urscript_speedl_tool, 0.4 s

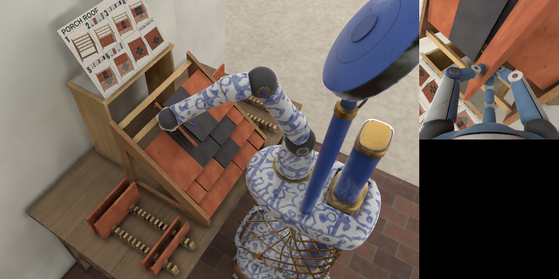R -174 1075 982, -11 74 66, -67 44 -60, 4, tips 0 -15 145, 2 6 145, -7 5 143. Base. Camera 2173, -1 78 63, 100 1 0

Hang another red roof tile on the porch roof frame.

speedl(in_tool([-0.006, 0.118, 0.034, 0.69, 0.01, 0.00]), a=5)
rq_move(202)
set_thumb([0.000, 0.000, 0.000])
set_index([0.000, 0.000, 0.000])
set_middle([0.000, 0.000, 0.000])
set_base([0.000, 0.000, 0.000])
